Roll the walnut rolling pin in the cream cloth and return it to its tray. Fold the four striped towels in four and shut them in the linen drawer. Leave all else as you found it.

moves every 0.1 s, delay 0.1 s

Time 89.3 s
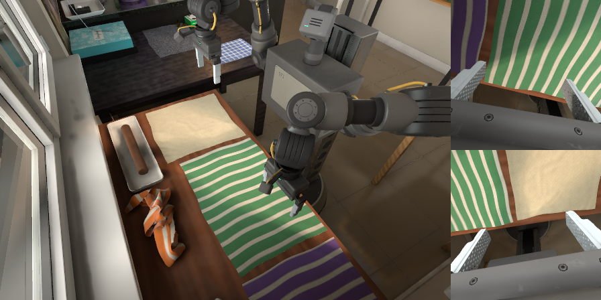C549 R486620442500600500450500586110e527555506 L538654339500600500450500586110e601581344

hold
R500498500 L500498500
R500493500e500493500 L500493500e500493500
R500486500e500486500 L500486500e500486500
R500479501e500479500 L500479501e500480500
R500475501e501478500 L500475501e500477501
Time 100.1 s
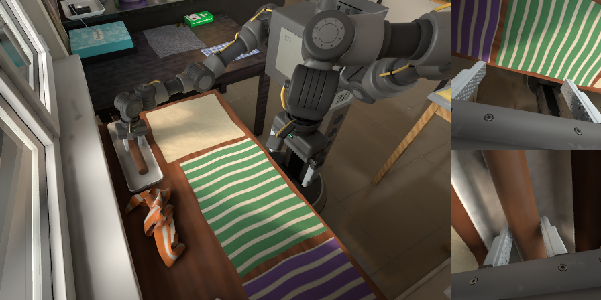C549 R404694420483598490413481454040e473643474 L538616339500600500450500586110e601543344

R500500500
R500500500500500500490
R500500500500500500490
R500500500500500500490
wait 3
R500499500 L500499500
R500495500e501497499 L500495500e500496500
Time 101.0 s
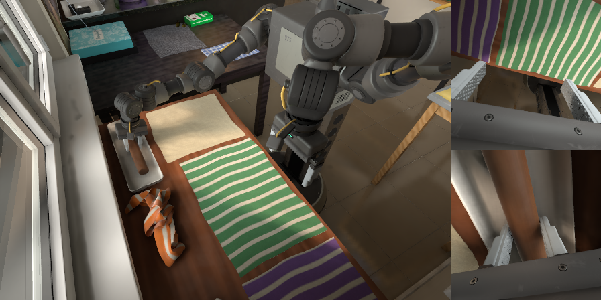C549 R404694420483598490413481454039e473643474 L538616339500600500450500586110e601543344

R500490500e501491499 L500490500e500490500
R500483500e500484500 L500484501e500484500
R501478501e500480500 L501480501e500480500
R500473501e500478500 L501475501e500477501
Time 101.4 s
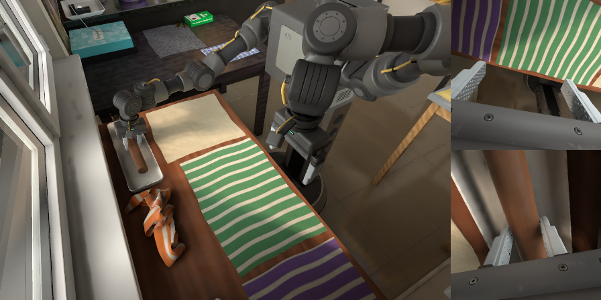C549 R404691420484598490413481454039e474640474 L538613338500600500450500586110e601539345

R500470501e500477500 L501471500e500475503
R500473500e500477500 L500474500e500476502
R500476500e500477500 L500477500e500477500
R501476500e500477500 L501477500e500477500
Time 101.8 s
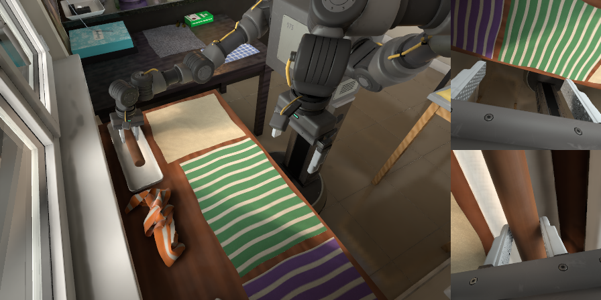C549 R404680421483598490413481454039e474631474 L538602339500600500450500586110e601530345

R501475500e500477500 L501476500e500477500
R500477500e500477500 L501478500e500478500
R500477501e500477500 L500478501e500478500
R500478500e500477500 L500478501e500478499
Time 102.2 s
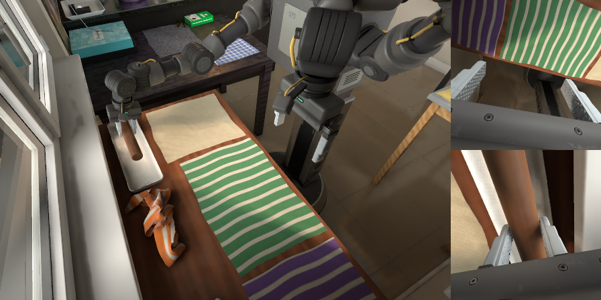C549 R404671420483598490413481454039e474622474 L538593339500600500450500586110e601521345

R500476500e500477500 L500477500e500477500
R500476500e500477500 L501477500e500478500
R501476500e500478500 L501477500e500478500
R501477500e500478500 L500478501e500478500
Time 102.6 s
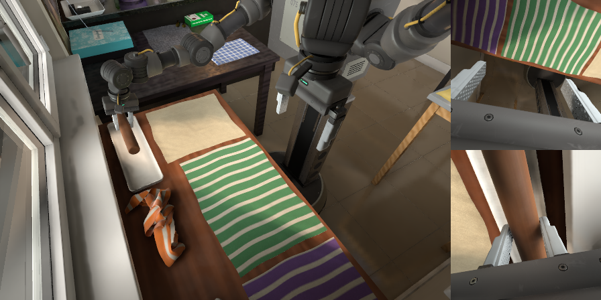C549 R404662420483598490413481454039e474612474 L538584338500600500450500586110e601512345

R500477501e500478500 L500478500e500478500
R500477500e500478500 L500478500e500478500
R500478500e500478500 L501478500e500478500
R501478500e500479500 L501478501e500478500
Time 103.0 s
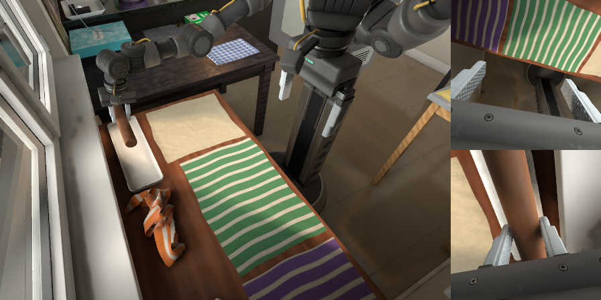C549 R404654421484598490413481454039e474603474 L538576338500600500450500586110e601503345

R500477500e500478500 L501478501e500478500
R500477501e500478500 L500478500e500478500
R500477501e500478500 L500478500e500478500
R501478500e500478500 L500479500e500478499
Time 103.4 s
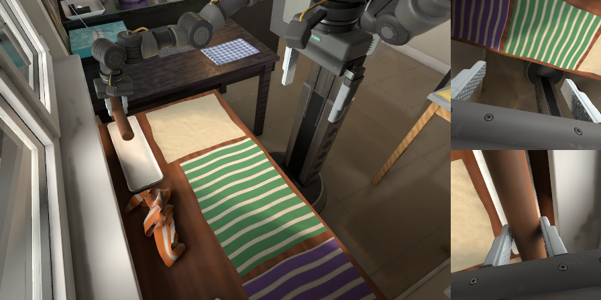C549 R404644420483598490413481454039e474595474 L538566339500600500450500586110e601494345

R501482500e500478500 L501483501e500480497
R500487500e500483500 L501488500e500485497
Re500491500
L500498500
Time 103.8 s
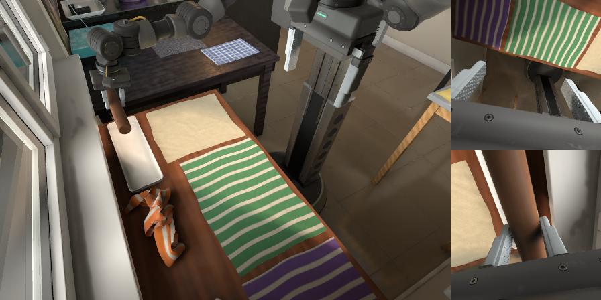C549 R404637420483598490413481454039e474586474 L538559339500600500450500586110e601486345

hold
R500498500
hold
hold
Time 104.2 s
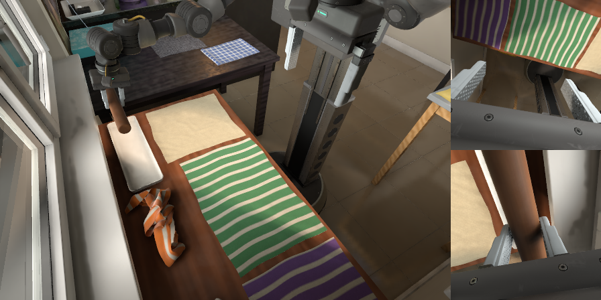C549 R404637420483598490413481454039e474586474 L538559338500600500450500586110e601486345

R504500502
R508502504
R514507509500500499500
R518509513
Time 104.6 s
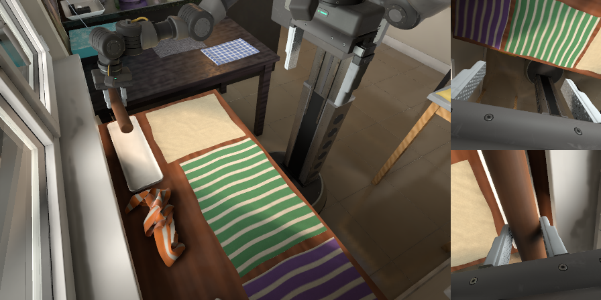C549 R406637421483598490413481454039e475589475 L538559338500600500450500586110e601486345

R524513517501500499500
R529515519501501499500
R534518522501501498500
R535520523
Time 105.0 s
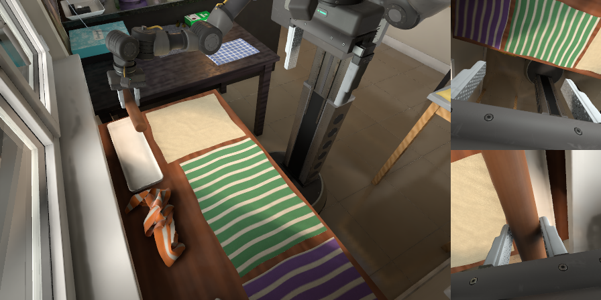C549 R416643428484598491413482454039e482604479 L538559339500600500450500586110e601486345

R537522525
R538522526501500499500
R538522525501500498500
R537522524501500498500
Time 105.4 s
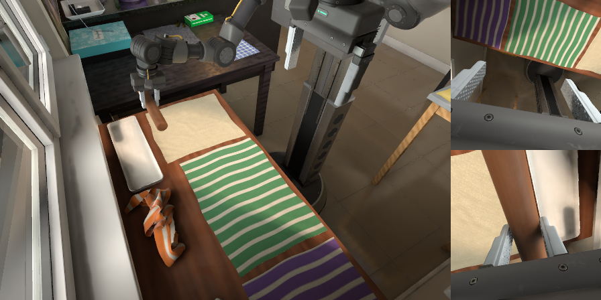C549 R429650437485599491413483455039e496621485 L538559338500600500450500586110e601486345

R534521522501500498500
R531519521
R530519519501500498500
R529519519501501498500
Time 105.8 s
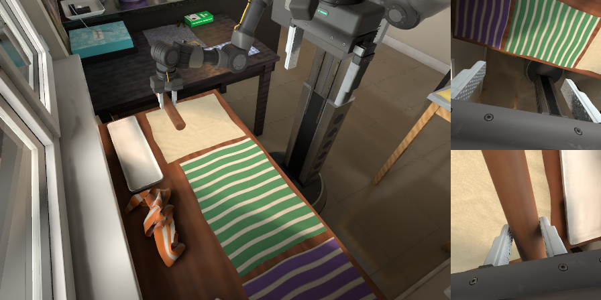C549 R444660447488599492412485454039e509632490 L538559339500600500450500586110e601486345

R530519519501501498500
R531519520501500498500
R531519520501500498500
R530520520
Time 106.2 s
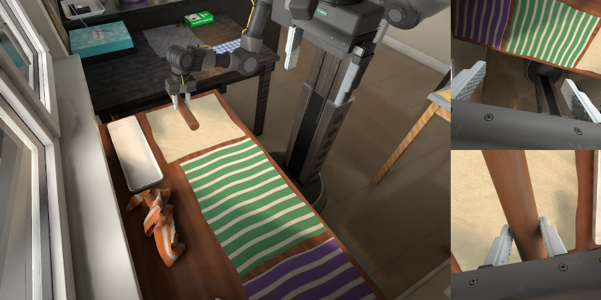C549 R454667454490599493412488455039e521638496 L538559339500600500450500586110e601486345

R529520519501501498500
R527519518
R524518516502500498500
R521518514
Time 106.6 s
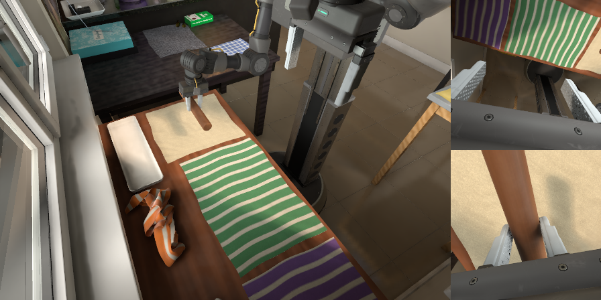C549 R466675461492600495411491456039e533643503 L538559339500600500450500586110e601486345

R516516511501500499500
R512515508500501499500
R507513505
R505513504
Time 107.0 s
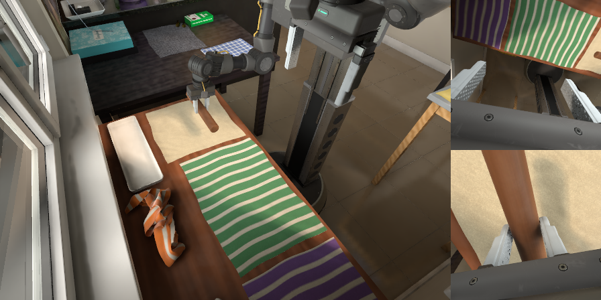C549 R473683466494600496411493456039e539645508 L538559339500600500450500586110e601486345

R504513503
R504513502
R504512502
R503512502
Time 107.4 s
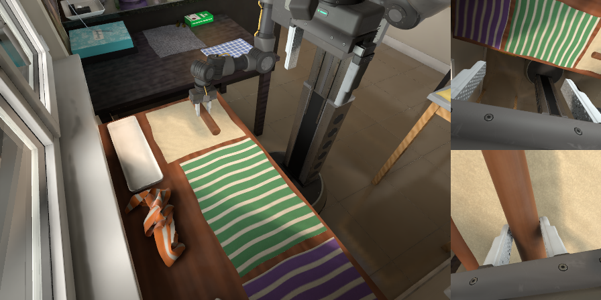C549 R475688467494600496410493456039e541645512 L538559339500600500450500586110e601486345

R502510502
R502508502
R502505501
R501503500
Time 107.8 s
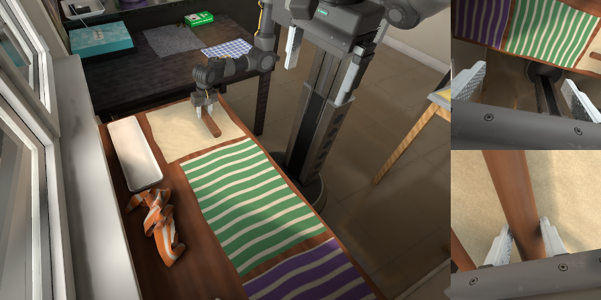C549 R476692468494600496410493456039e541646514 L538559339500600500450500586110e601486345

hold
R500500500
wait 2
R500500500
R500501500
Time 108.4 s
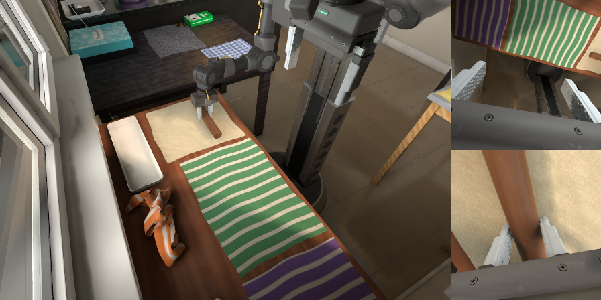C549 R476693468494600496410493456039e541646515 L538559339500600500450500586110e601486345

R500503500
R500503500
R499503500
R499503500
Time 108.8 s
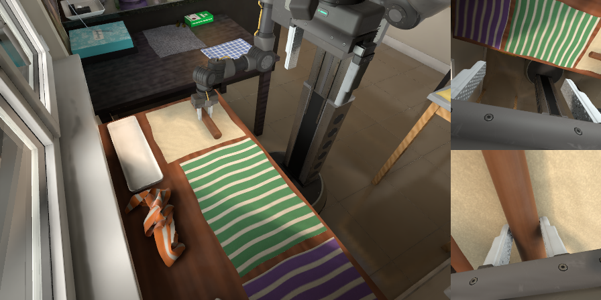C549 R476695468494600496410493456039e541646515 L538559339500600500450500586110e601486345

R500503500501500500500
R501499500500500500500
hold
hold
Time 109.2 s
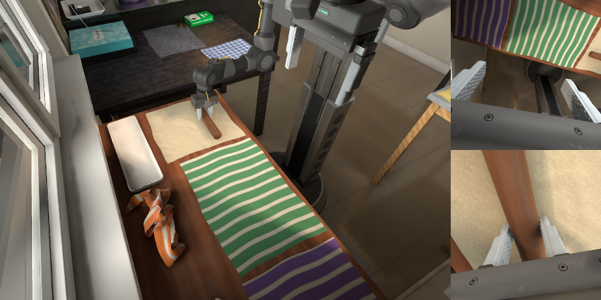C549 R476695468494600496410493456039e540646516 L538559339500600500450500586110e601486345

hold
hold
hold
hold
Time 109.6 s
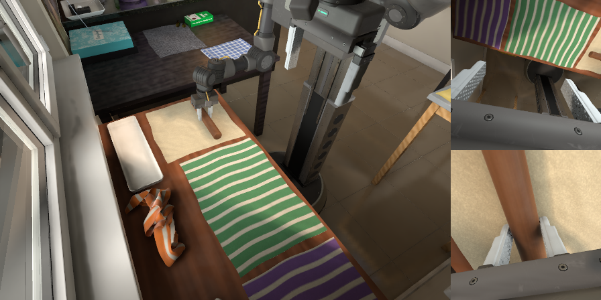C549 R476695468494600496411493456039e540646516 L538559339500600500450500586110e601486345

hold
R500500500501500499510
R500500501501500499506
R500500501500500500500
hold
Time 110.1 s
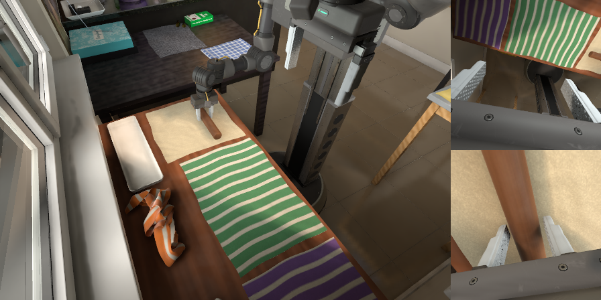C549 R476695468494600497411494456048e540646515 L538559339500600500450500586110e601486345

R500500500
hold
R500500500500500500512
hold
hold
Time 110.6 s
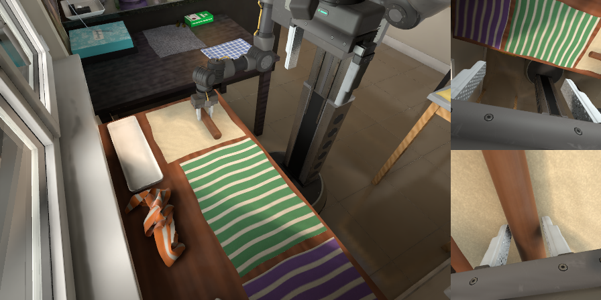C549 R476695468494600497411493456045e540646516 L538559339500600500450500586110e601486345

hold
R500497500
R500491500499500501500
R500483500498500503500
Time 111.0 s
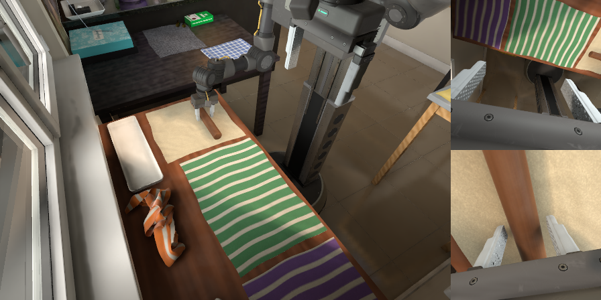C549 R476694468494600497411493456057e540646515 L538559339500600500450500586110e601486345

R501477500498500504500
R501476501498500504500
R502479501498499504500
R502486502497502503500
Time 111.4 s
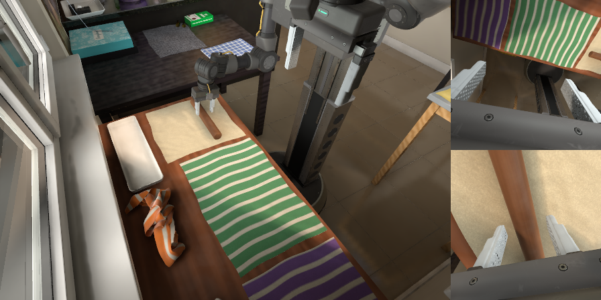C549 R476685468489599494411487456057e543646515 L538559339500600500450500586110e601486345

R501493503496507502500
R501498505495511502497
R502499508495513502500
R503499511494514502500
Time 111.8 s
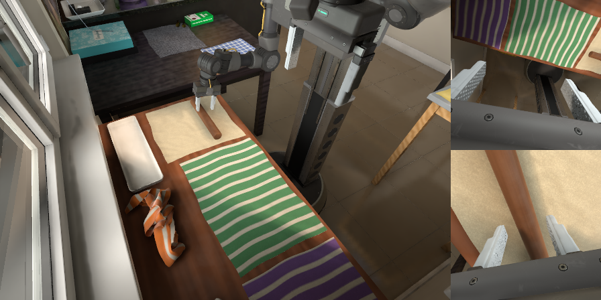C549 R477682470484598489408482466057e547646516 L538559339500600500450500586110e601486345

R503499514494515502500
R504499515493516502500
R504499517493517502500
R504499517493517502500
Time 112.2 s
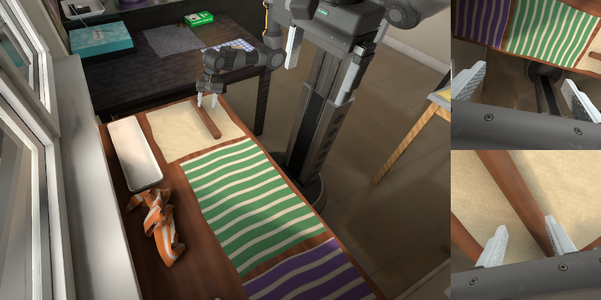C549 R478682474480597485404478485054e554646520 L538559339500600500450500586110e601486345

R504499518493517503497
R504500518493516503500
R504500518493516503500
R504500516493516502500
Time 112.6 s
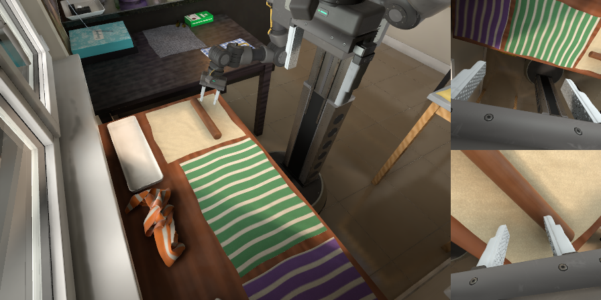C549 R480682482472594481404474514051e563645525 L538559339500600500450500586110e601486345

R504500515494516502500
R503500513494516501497
R503501513494515501500
R503502509494511500500
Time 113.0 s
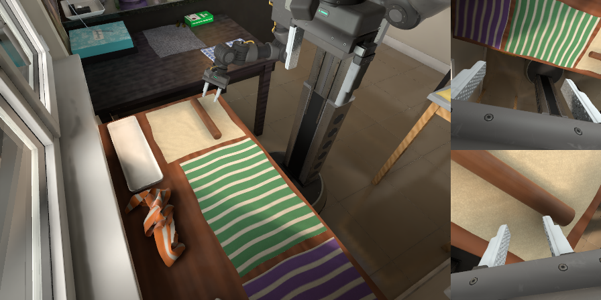C549 R481682487466592480410474534048e569643530 L538559338500600500450500586110e601486345

R502501506e512497481
Re500500493
R499500502501500500500
Re492503505
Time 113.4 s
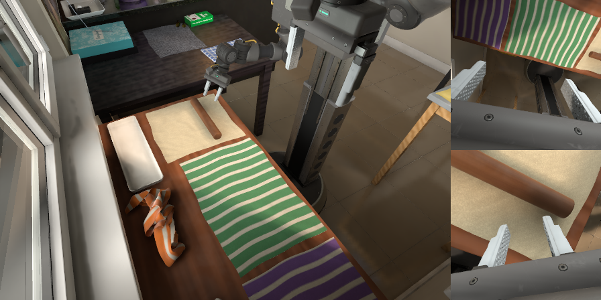C549 R482682490463591479414475544048e574642526 L538559338500600500450500586110e601486345

Re491503503
R501500501499501500500e491502504
R503502503497506499500e496500511
R504505508495511499497
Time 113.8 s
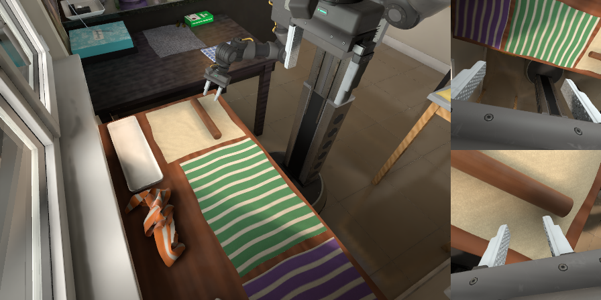C549 R482682491463591479414476546048e571643529 L538559339500600500450500586110e601486345

R505508511493513498500
R505509513493514499500e514494516
R505509512493514499500e515494514
R505510513494514499500e515493512
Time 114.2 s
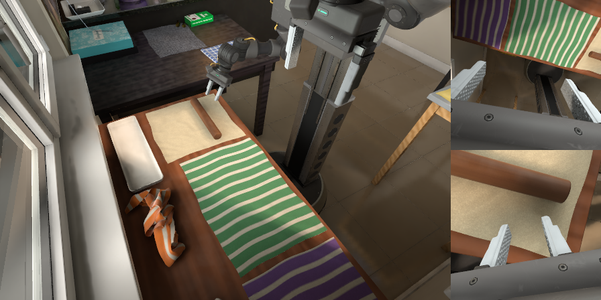C549 R484685495461590478424483562045e574642534 L538559339500600500450500586110e601486345

R504510511493514499500
R504510510494514499497
R503509510494513499500
R503509509494513499496
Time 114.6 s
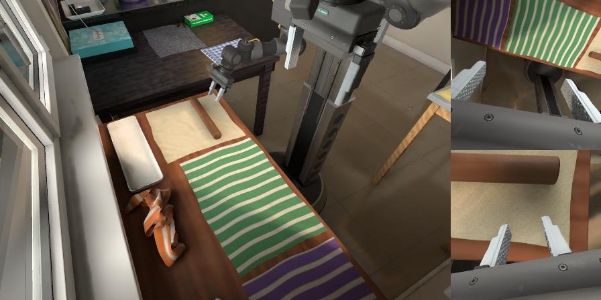C549 R485689499458588478437490577043e580640536 L538559339500600500450500586110e601486345

R503508508495512499500
R503507507495511499500
R501504505496509499500
R501503503496507499500
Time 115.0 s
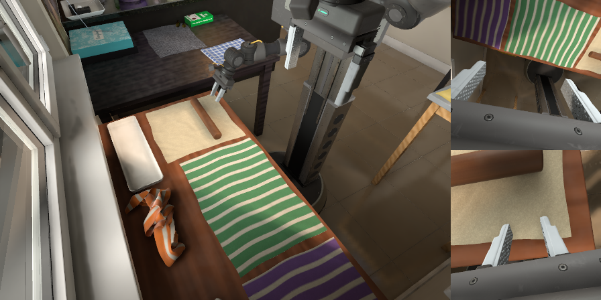C549 R486692502456587478451497587041e584638533 L538559339500600500450500586110e601486345

R500501501498505500500
hold
R500500500500500500500
hold
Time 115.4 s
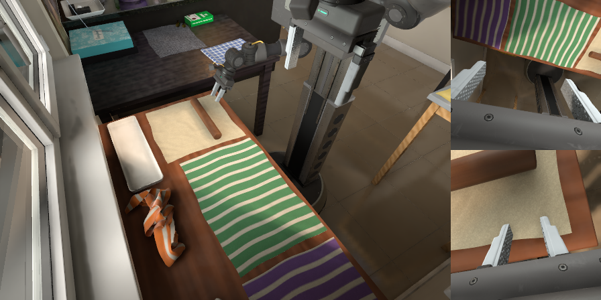C549 R486693503455587478456500590041e586638532 L538559339500600500450500586110e601486345

hold
hold
hold
L498502500499501500500
L493506499499503500500
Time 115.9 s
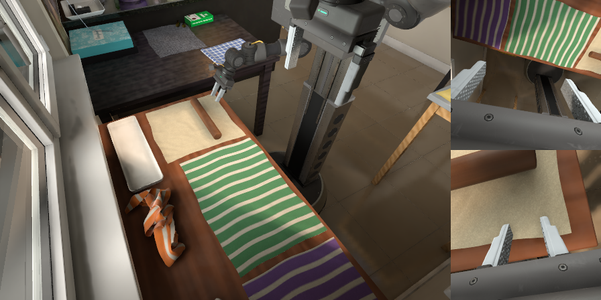C549 R486693503456587478455500589041e585638532 L538559339500600500450500586110e601486345

L488511499498505501500
L483516499497507501500
L478521499496509501500
L472526501495511502500
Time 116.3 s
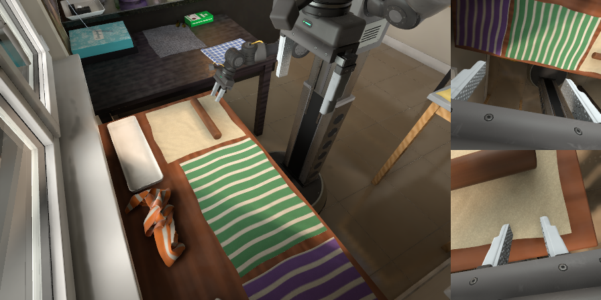C549 R486693503456587478455500589041e585638532 L533564338499600497457503590110e597487344

L468531503495512503500
L463536506495514504500
L460542510496515505500
L456547516496517506500e465528493
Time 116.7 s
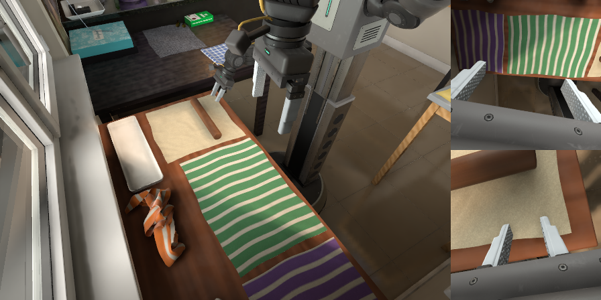C549 R486693503456587478455500589041e585638532 L519577340494599491473508596110e586492343

L454552522497518508500e463534493
L452556530498519509500e462538494
L452558538500518511500
L453561547502517512500
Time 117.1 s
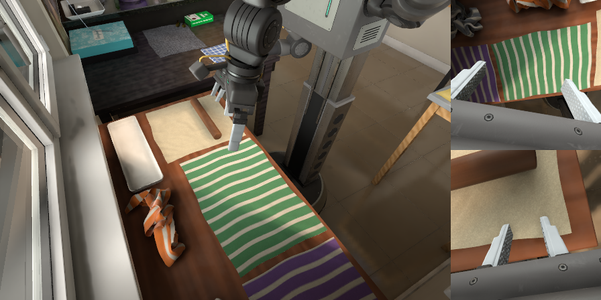C549 R486693503456587478455500589041e585638532 L501598349482598490497510599110e571505341

R500500500 L457562555503516514500
L460562565505515515500
L465558571507513516500e469563503
L471555577509510516500e473568505
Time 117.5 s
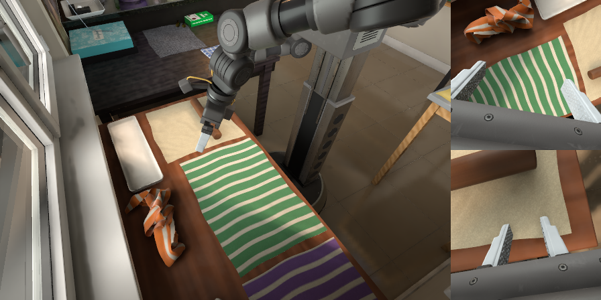C549 R486693503456587478455500589041e585638532 L484623372464593501517506598110e555524341

L477550579510506516500e477571509
L484545580511503516500e481571512
L490540577511499516500e486572516
L496535572511495514500e492572518
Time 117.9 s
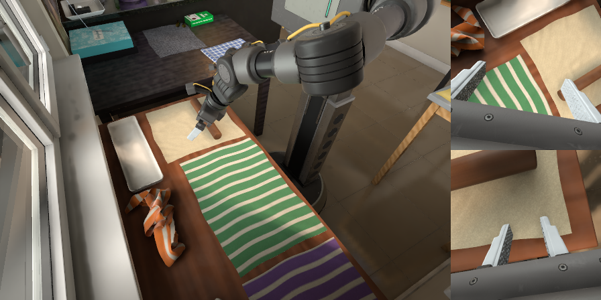C549 R486693503456587478455500589041e585638532 L475643403446582516524497597110e544552345

L503534566510492512500e496574524
L508531557508489510500e502572526
L514531549506487507500e506568528
L519530541504485504500e511565530
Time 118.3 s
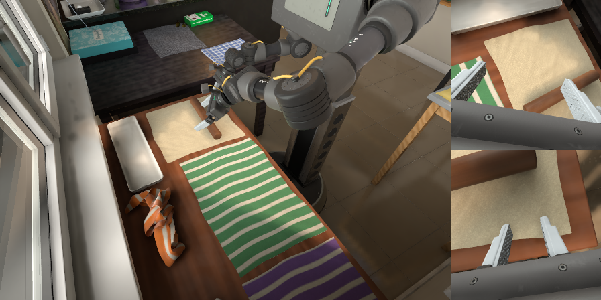C549 R486693503456587478455500589041e585638532 L476656428432571518513488598110e542580355

L524529535503485502500e514560531
L529529531501484499500e517556533
L532526526500484497500e518549533
L535524523499485495500e519543533
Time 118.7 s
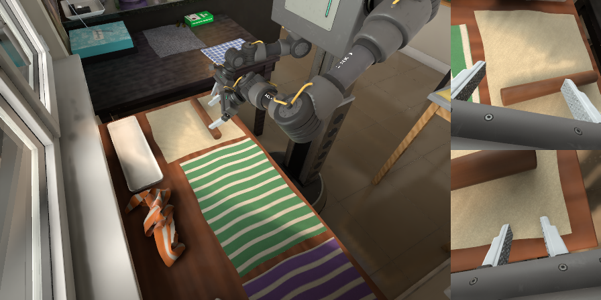C549 R486693503456587478455500589041e585638532 L486668442429570505492485599110e547604367

L536522520499486494500e519538531
L536519518498486493500
L535517515498488492500
L533514514498490492500
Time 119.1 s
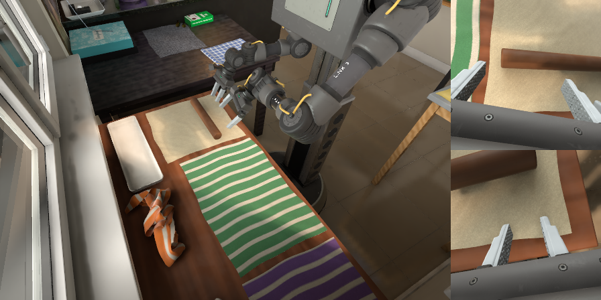C549 R486693503456587478455500589041e585638532 L501676450436577490471489595110e555620380

L530511511498491493500
L527508510499492494500
L522506508499494494500e510510514
L516505505499496495500e507506510
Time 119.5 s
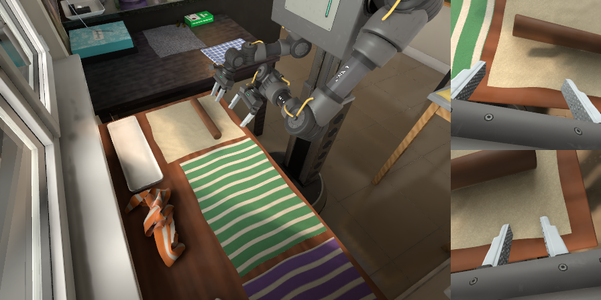C549 R486693503456587478455500589041e585638532 L512681454446582481459494591110e562629389

L510503503e504504506
L504502502500499499500e502502503
L501500501e501501501
hold
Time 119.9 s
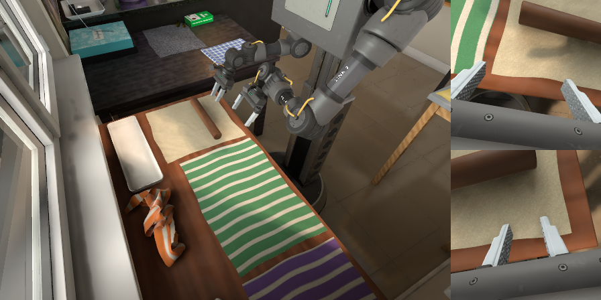C549 R486693503456587478455500589041e585638532 L516682456450584479457496590110e564631392

hold
L499502500500500500486
L497504499500500499472
R500501500 L495508500499500498500
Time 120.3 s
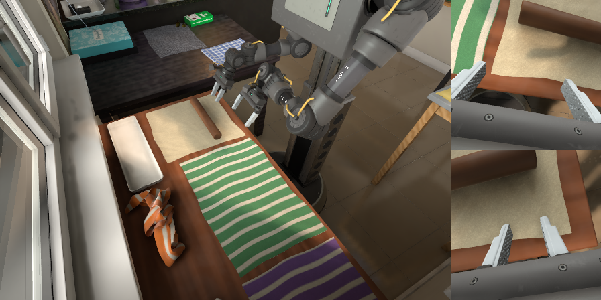C549 R486693503456587478455500589041e585638532 L516682456450584479457496590110e564631392

R500502500 L493511500499500498460
R500503500 L491513500500500498472
R500503499 L491515500500499498473
R500503499 L491515500500499498500
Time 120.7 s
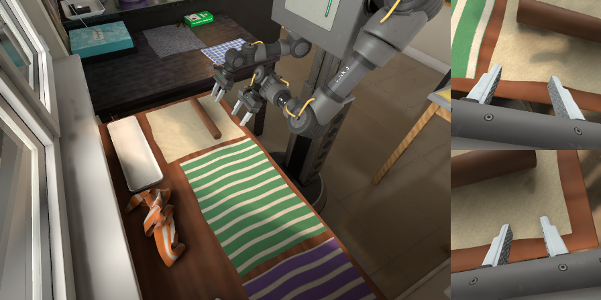C549 R486694503456587478455500589041e585638532 L512687456452585479456498590061e566632394

R500503499 L492515500499500498486
R500503500 L494513499
R501503500500501500500 L496511500500500499500
R501502500 L498509500
